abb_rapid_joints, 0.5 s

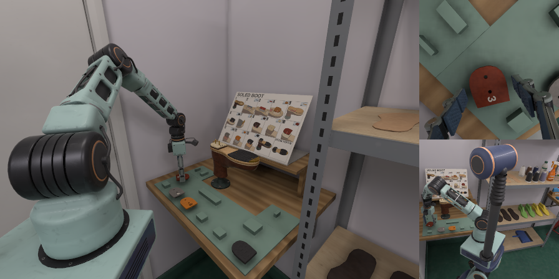R joints -17 56 -30 88 36 45 44, 587 -34 823, 1 -1 -100, -95 -31 -1, 78. Torso joints 375. Base. Camera -234 -275 1284, 94 11 -32, 10 -99 -4
MoveAbsJ [-17.2,55.9,-30.4,88.4,35.6,45.1,44.3], vmax, fine, tool0;
g_MoveTo 77.6;
Set_torso [375.4];
Set_base [0.0,0.0,0.0];

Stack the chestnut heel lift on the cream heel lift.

g_MoveTo 50.6;
